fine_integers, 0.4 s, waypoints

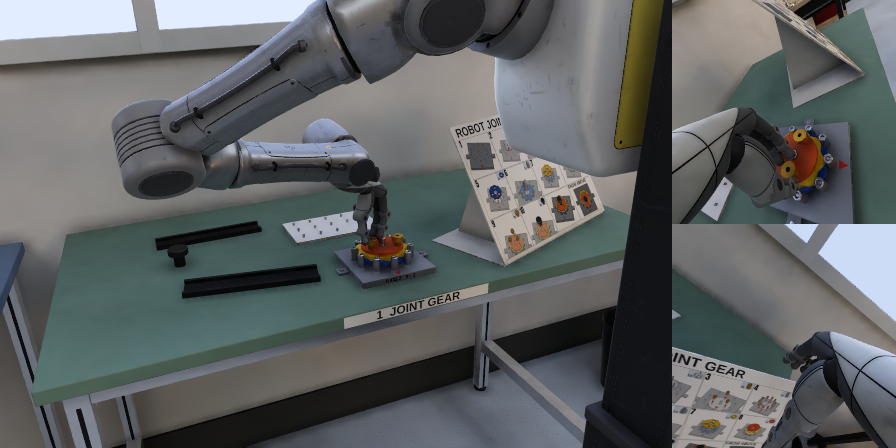R 559 -358 354, 0 0 -100, 100 0 0, 104, tips 9 -10 133, 25 112 135, 7 113 135, -11 113 131. L 486 152 78, -2 1 -100, -60 80 2, 24, tips 15 -31 134, 26 -71 135, 7 -71 135, -11 -43 71. Base. Camera -458 552 514, 88 -30 -37, -35 -94 -5
55898,-35758,35398,-22199,-22204,18,10370,876,-999,13307,2489,11227,13491,651,11269,13534,-1137,11310,13134,48629,15158,7837,9842,-29687,-211,2427,1531,-3055,13366,2576,-7094,13521,711,-7108,13500,-1057,-4342,7123,0,0,0

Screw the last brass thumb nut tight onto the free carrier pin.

55916,-35851,35368,-22208,-22206,12,10370,877,-993,13308,2491,11221,13493,655,11266,13535,-1140,11305,13136,48682,15007,7931,22387,-22061,-20,2434,1575,-3031,13372,2507,-6991,13501,713,-7114,13497,-1055,-4342,7132,-3,3,2
